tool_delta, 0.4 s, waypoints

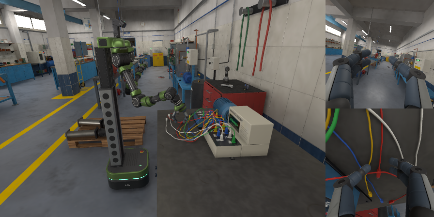R 115 545 1175, 0 99 15, -97 -3 23, 40, tips 0 -29 145, 12 28 146, -12 29 147. L -293 202 2398, -24 -42 88, 97 -11 21, 40, tips 0 29 146, 12 -28 147, -12 -28 146. Base. Camera 1531, -1 35 94, 100 3 0

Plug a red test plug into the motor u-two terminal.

R491501519500500501489t500505500i500494500m500494500 L500500500500500500499t500500500i500500500m500500500 B500500500
